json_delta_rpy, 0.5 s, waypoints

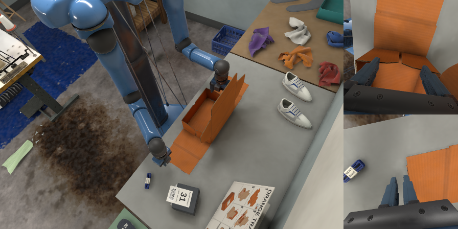R 394 -366 876, 0 0 -100, -4 100 0, 16. L 418 132 931, 0 0 -100, 100 4 0, 94. Base. Camera 805 -537 2030, -42 31 -85, 77 62 -15

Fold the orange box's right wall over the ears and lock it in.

{"right": {"position": {"x": 1.6, "y": 4.1, "z": -46.5}, "rotation": {"roll": 0.2, "pitch": -0.6, "yaw": 0.5}, "grip": 0.00}, "left": {"position": {"x": 0.0, "y": -0.3, "z": -5.1}}, "base": {"forward": 0.1, "left": 0.0, "turn_left": 0.0}}
